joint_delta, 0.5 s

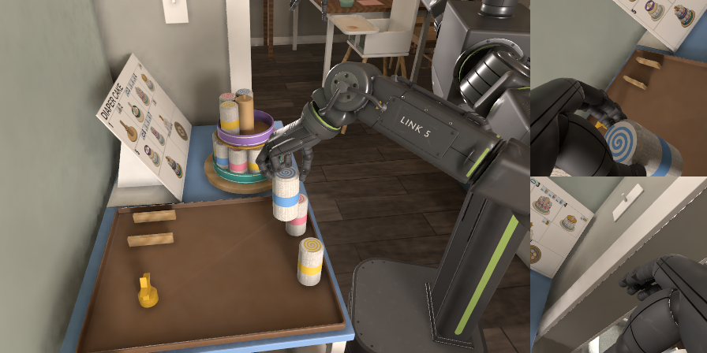R joints 138 71 -111 130 -108 72 -118, 477 -249 1175, 26 0 -97, 97 0 26, 81, tips 13 -10 103, 18 89 104, 3 89 105, -11 90 102, -24 88 86. L joints 118 98 -104 126 77 -71 30, 420 396 1054, 0 0 -100, -100 -1 0, 42, tips 13 -12 104, 20 -66 105, 6 -67 105, -8 -35 48, -18 -34 43. Torso joints 715. Base. Camera 331 941 1447, 19 -79 -59, -97 -23 0

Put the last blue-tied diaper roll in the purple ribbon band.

R501502500501501500500500 L547198468454464425849485t501487498i499506499m500506499r500500500l501501501 B500500500
